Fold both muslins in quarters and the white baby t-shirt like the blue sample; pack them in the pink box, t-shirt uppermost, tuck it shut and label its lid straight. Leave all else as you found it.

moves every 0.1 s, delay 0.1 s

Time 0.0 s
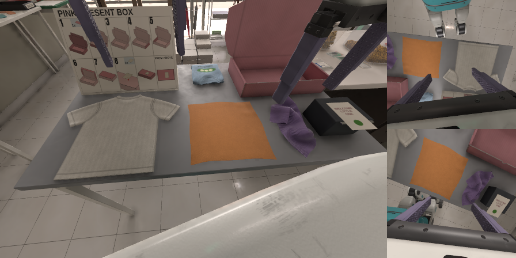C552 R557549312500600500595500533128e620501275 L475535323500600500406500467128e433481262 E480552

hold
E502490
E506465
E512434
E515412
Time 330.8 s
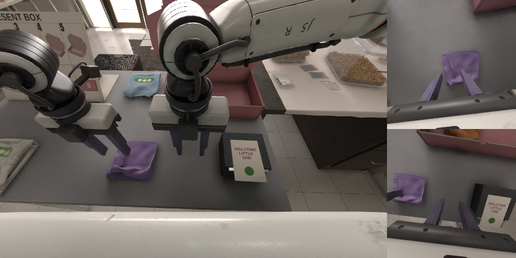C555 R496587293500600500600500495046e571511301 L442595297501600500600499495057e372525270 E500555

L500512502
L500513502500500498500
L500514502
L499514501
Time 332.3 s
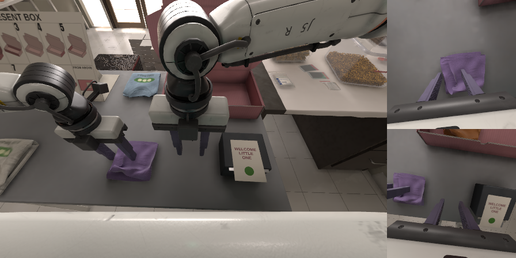C555 R496587293500600500600500495046e571511301 L442606298504600500600496495060e371530269 E500555

L500502500
L500502500
L500503500
hold
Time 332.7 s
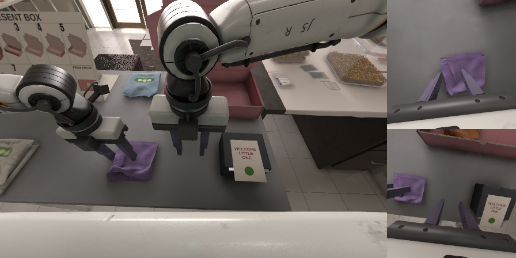C555 R496587293500600500600500495046e570511301 L442607298504600500600496495060e371530269 E500555

R500500500
L500502500
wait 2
L500502500500500500496
L501502500
L502502500500500499491
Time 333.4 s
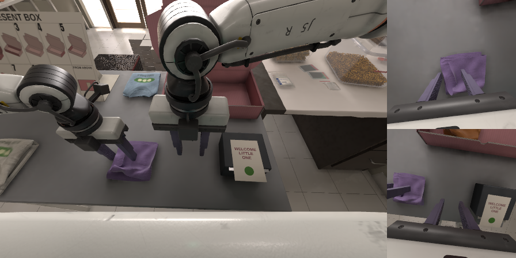C555 R496587293500600500600500495046e571511301 L442607298503600500600497495060e371530270 E500555

L503502500
L503502499500501499487
L503501499
L503502499500500499495
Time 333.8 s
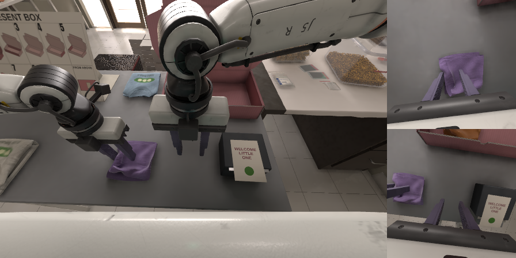C555 R496587293500600500600500495046e571511301 L443607298504600500600496494047e371530270 E500555

L503502500
L503502500500500499496
L503502499
L503502499500500499496
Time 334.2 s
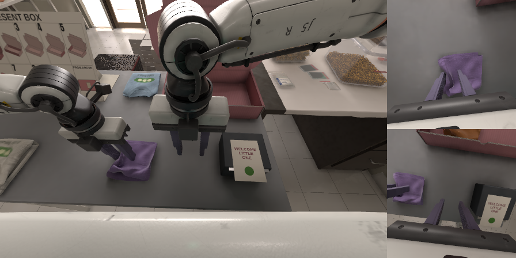C555 R496587293500600500600500495046e571511301 L444607298505600500600495494039e371530270 E500555

L504502499
L504502500499500499497
hold
L502502500500500499500
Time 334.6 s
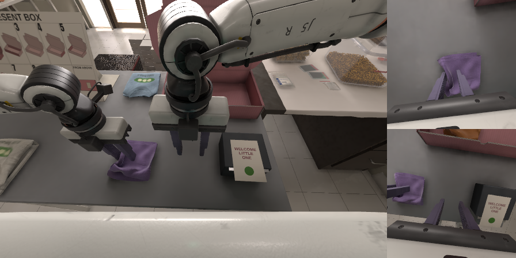C555 R496587293500600500600500495046e571511301 L445607298505600499600495494033e372530271 E500555

hold
hold
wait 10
L500502500500500499510
L497502500500500500520
